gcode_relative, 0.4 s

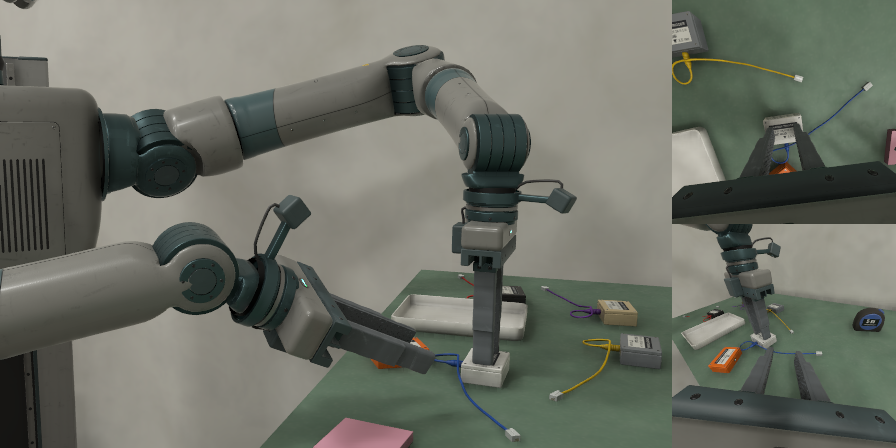R 553 391 80, 3 91 -42, 96 -15 -24, 39. L 493 547 37, 0 0 -100, 65 -76 0, 36. Camera 1159 -20 323, -88 46 -15, 46 89 1

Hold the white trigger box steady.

T1 G91 G1 X-0.1 Y0.1 Z0.0
T2 G91 G1 X24.6 Y-25.8 Z0.0 A-0.6 B-0.2 C-15.2 S36.0
